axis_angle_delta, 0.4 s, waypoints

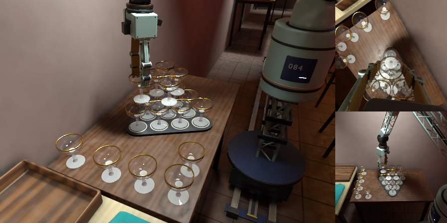R 563 -585 246, 5 -4 -100, -64 -77 0, 87. Base. Camera 1268 -163 647, -75 -33 -57, -40 92 0

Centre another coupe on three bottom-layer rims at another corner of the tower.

position: -0.5 0.3 -0.3; rotation: -0.57 0.47 -0.67 0.1; gripper: 7.8
base: 0.0 0.0 0.0
